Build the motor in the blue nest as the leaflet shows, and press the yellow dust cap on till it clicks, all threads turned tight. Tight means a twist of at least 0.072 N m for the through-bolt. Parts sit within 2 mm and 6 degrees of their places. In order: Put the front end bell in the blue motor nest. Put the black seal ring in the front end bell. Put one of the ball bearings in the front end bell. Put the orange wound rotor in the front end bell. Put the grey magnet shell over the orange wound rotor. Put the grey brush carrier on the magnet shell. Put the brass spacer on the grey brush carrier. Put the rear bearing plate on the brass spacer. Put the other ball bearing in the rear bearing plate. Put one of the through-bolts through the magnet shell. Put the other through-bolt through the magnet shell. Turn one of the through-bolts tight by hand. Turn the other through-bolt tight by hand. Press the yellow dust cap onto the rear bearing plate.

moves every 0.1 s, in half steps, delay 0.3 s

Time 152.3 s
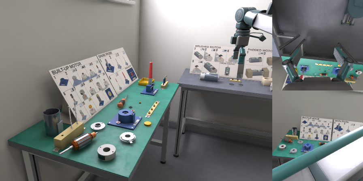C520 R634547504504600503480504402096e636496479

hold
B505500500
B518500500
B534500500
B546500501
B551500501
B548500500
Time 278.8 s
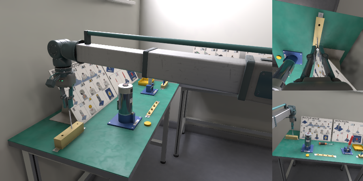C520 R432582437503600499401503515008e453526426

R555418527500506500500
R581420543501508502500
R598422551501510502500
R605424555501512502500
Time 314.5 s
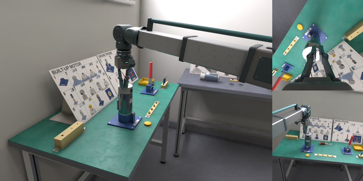C520 R487569464499600500407499462008e507515447

R487500505498656501500
R487500507498658501500
R490500509500642500504
R495500503501558502500
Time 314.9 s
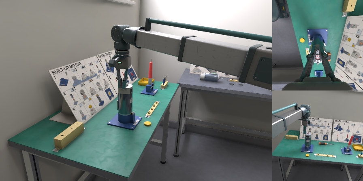C520 R486569464500600500415500552008e505515448

R499500498501462502500
R507500494501390502500
R511500493500358500500
R511500495502348499500
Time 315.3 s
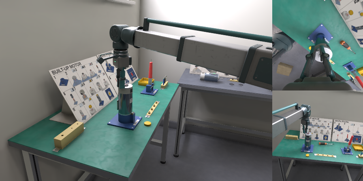C520 R484569464500600500450500587012e504515449

R512500497502344499500
R512500499502342499500
R513500501500350500495
R509500502500394500500
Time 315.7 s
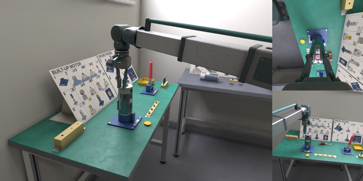C520 R486569463500600500404500528012e505515448

R504500501500450500500
R498500499500526500500
R491500498500590500500
R489500499500632500500
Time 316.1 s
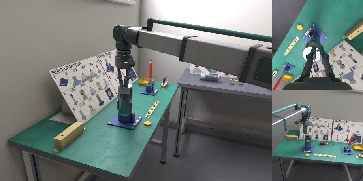C520 R488569464499600500411499455009e507515447

R487500499498648501500
R486500502498654501500
R487500505498656501500
R487500507500656500500
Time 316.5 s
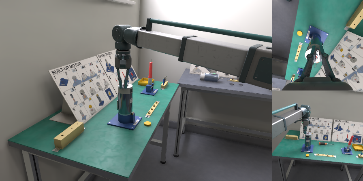C520 R486569463500600500401500511008e506515447

R490500509500648500500
R492500508501608502500
R495500505501560502500
hold
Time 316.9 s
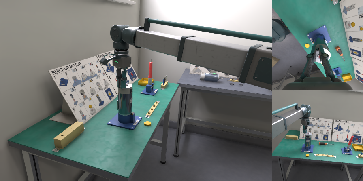C520 R485569464500600500436500577008e504515448

hold
hold
hold
R499500496500450500504
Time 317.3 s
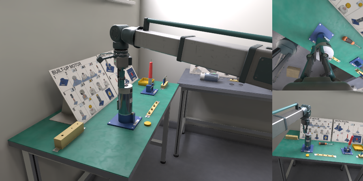C520 R484569465500600500468500595008e504515449

R502500493500400500500
R504500493501362502500
R509500494501348502500
R511500495500344500500
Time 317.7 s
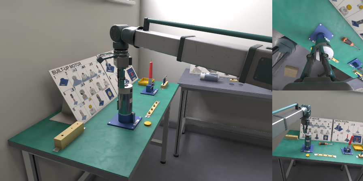C520 R485569465500600500457500590008e504515449

R514500496502342499500
R512502499502342499500
R513500501502352499495
R509500502500394500500
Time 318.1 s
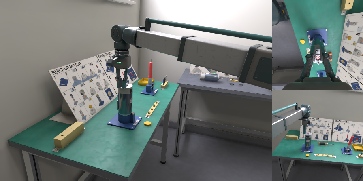C520 R486569463500600500404500528012e505515448

R502500501500450500500
R498500499500526500500
R491500498500588500500
R489500499500630500500
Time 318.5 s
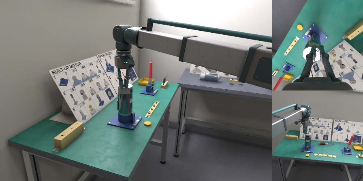C520 R488569464500600500411500455009e507515447

R487500499498648501500
R486500504498654501500
R487500505501656502500
R487500507501658502500
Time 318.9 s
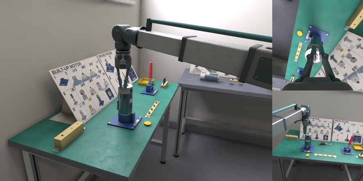C520 R486569463500600500401500510008e506515447

R490500509501642502504
R495500503500558500500
R499500498500462500500
R503500495500390500500
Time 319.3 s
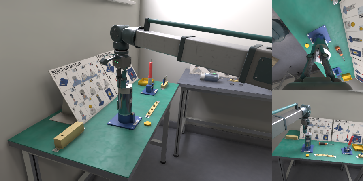C520 R485569464500600500436500577008e504515448

R509500494500358500500
R513500495500346500500
R514500496500344500500
R512500499500344500500
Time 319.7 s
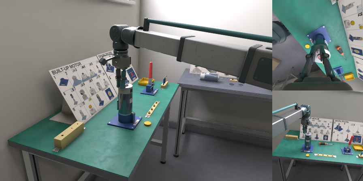C520 R485569464500600500418500557013e504515448

R511500501500352500495
R509500502500392500500
R504500501500448500500
R498500499500526500500
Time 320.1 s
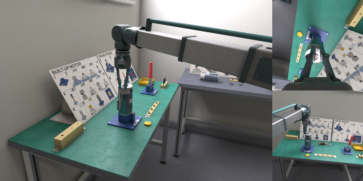C520 R487569463500600500404500474012e506515447

R491500498500590500500
R489500499500632500500
R487500499500648500500
R486500502500654500500
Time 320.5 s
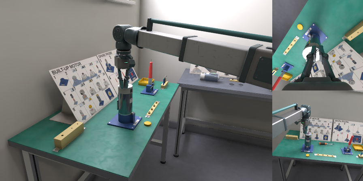C520 R487569464500600500407500462009e507515447

R487500505501656502500
R487500507501656502500
R490500509501640502504
R495500503501558502500
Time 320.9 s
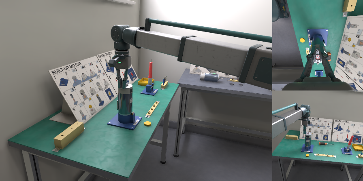C520 R486569464500600500409500542008e505515447

R499500498501464502500
R505500495500390500500
R511500493500358500500
R511500495500348500500
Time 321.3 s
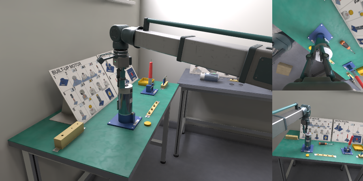C520 R484569464500600500450500587012e504515448

R512500497500344500500
R512500499500344500500
R513500501500352500495
R509500502500394500500
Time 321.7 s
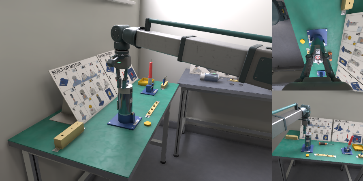C520 R486569463499600500401499517013e505515447

R504500501500448500500
R498500499500526500500
R491500498500588500500
R489500499500630500500
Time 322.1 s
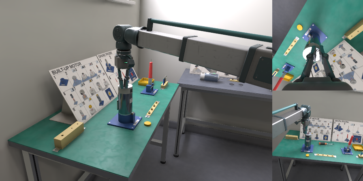C520 R488569464499600500411499455009e507515447

R487500499500648500500
R486500502500654500500
R487500505500656500500
R487500507498658501500
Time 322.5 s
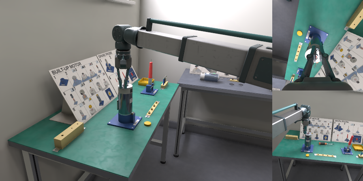C520 R487569463499600500400499500008e506515447

R490500509499642502504
R495500503501558502500
R499500498501462502500
R502500493500390500500
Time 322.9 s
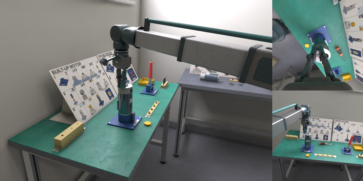C520 R485569464500600500436500577008e504515448

R509500494500358500500
R513500495500346500500
R514500496500344500500
R512500499502344499500
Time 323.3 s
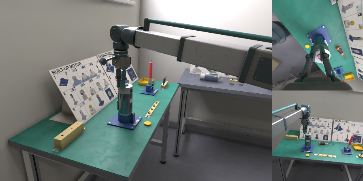C520 R485569464500600500418500557013e504515448

R511500501502352499495
R507500502500394500500
R504500501500448500500
R498500499500526500500
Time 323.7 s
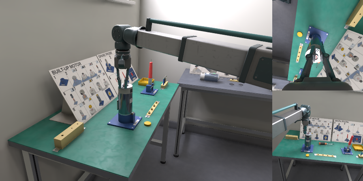C520 R487569463500600500404500474013e506515447

R493500498500588500500
R489500499500632500500
R487500499498648501500
R486500502498654501500
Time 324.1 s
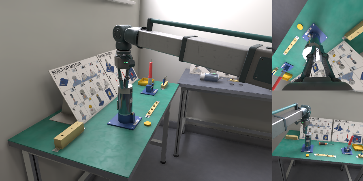C520 R487569464500600500407500462009e507515447

R487500505499656502500
R487500507501656502500
R490500509501648502500
R492500508500608500500
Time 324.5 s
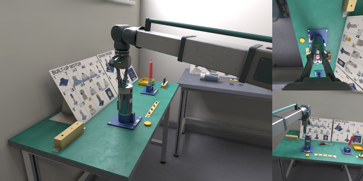C520 R486569464500600500409500542008e505515447

hold
R497500503500524500500
hold
hold
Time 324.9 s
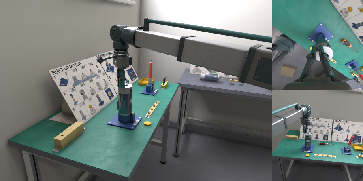C520 R484569465500600500465500594008e503515449

hold
hold
R499500496501450502504
R502500493501400502500
R504500493501360502500
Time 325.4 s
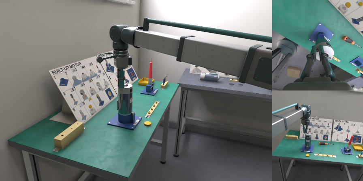C520 R484569465500600500469500595008e503515449

R506500492500346500500
R511500495502344499500
R514500496502344499500
R515500500500344500500
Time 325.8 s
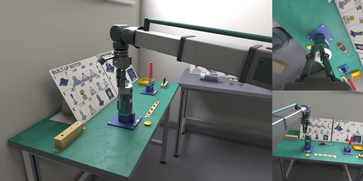C520 R485569464500600500433500574013e504515448

R513500501500352500495
R509500502500392500500
R502500501500448500500
R498500499500526500500
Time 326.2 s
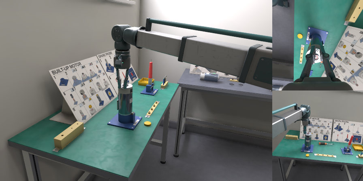C520 R487569463499600500400499495013e506515447

R491500498500590500500
R489500499500632500500
R487500499500648500500
R486500504498654501500
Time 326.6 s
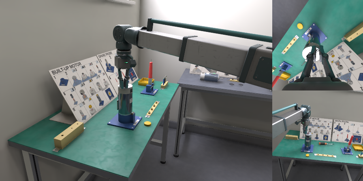C520 R487569464499600500407499462009e507515447

R487500505499656502500
R487500507499656502500
R490500509501640502504
R495500503500558500500
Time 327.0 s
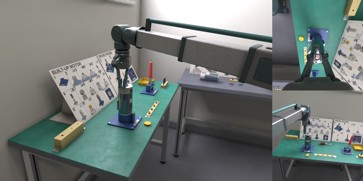C520 R486569463500600500405500532009e505515447

R499500498500464500500
R505500495500390500500
R509500494500358500500
R511500495502348499500
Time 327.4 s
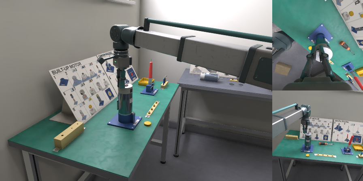C520 R485569464500600500452500588009e504515448

R512500497502344499500
R514500498500344500500
R513500501500352500488
R509500502500394500500
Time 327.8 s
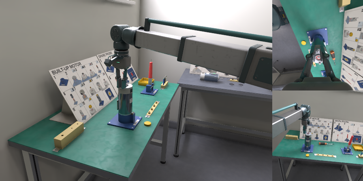C520 R485569464500600500407500538013e505515447

R502500501500448500500
R498500499500526500500
R491500498500588500500
R489500499500630500500
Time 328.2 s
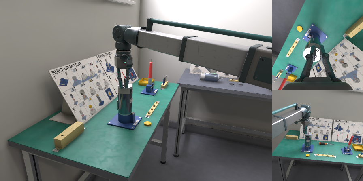C520 R487569464499600500409500459013e507515447

R487500499500648500500
R486500502499654502500
R486500504499656502500
R487500507499658502500
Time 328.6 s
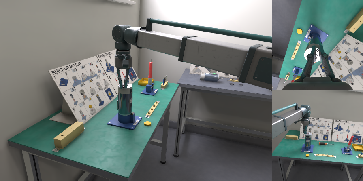C520 R487569463500600500401500489008e506515447

R490500509500650500500
R494500510500608500500
R496500507501560502500
hold
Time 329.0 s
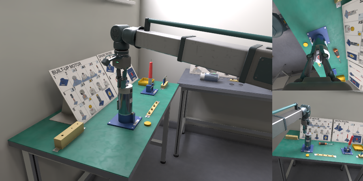C520 R485569464500600500436500577008e504515448

R499500502
hold
hold
R501500502500500500510
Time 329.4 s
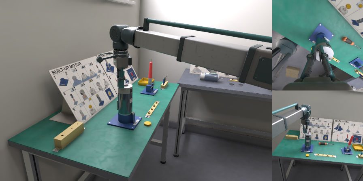C520 R484569465499600500468500595008e504515449

R501500502500500500505
hold
hold
R501500498502478499500
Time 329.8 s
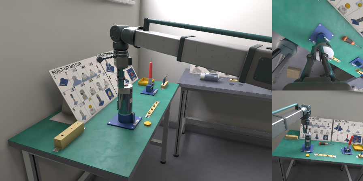C520 R484569465499600500469500595008e504515449

R503500495502438499500
R504500493502404499500
R506500492500384500500
R509500494499376498500
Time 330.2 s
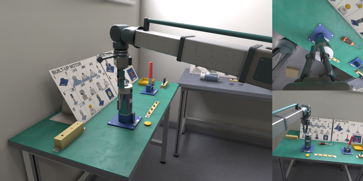C520 R484569465499600500463500593013e504515449

R509500496499374498500
R508500498500394500500
R504500499500432500500
R502500499500468500487
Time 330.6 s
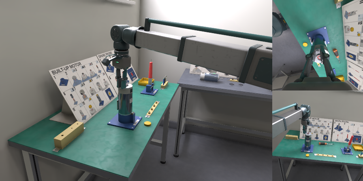C520 R486569464500600500410500544013e505515447

hold
hold
hold
hold
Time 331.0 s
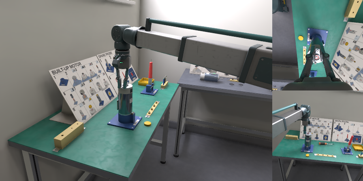C520 R486569463500600500401500516009e505515447

hold
R498500501500522500500
R494500502500560500500
R492500502500596500500
R491500504500616500500
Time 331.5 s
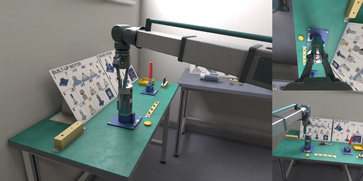C520 R486569463500600500401500517008e505515447

R491500506501624502500
R492500508501626502500
R494500508501606502500
R496500507500568500500
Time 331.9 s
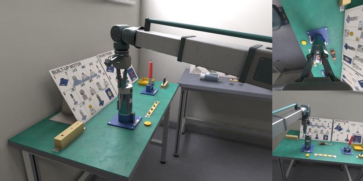C520 R485569464500600500417500556008e504515448

hold
hold
hold
hold
